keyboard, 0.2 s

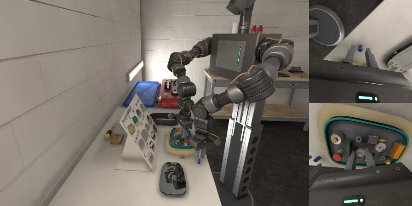R 174 567 945, 0 100 0, -27 0 96, 25. L 233 590 772, 0 100 0, -85 0 -53, 32. Base. Camera 625, 0 35 94, 100 0 0

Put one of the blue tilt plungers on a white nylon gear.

R> x25 L> f4
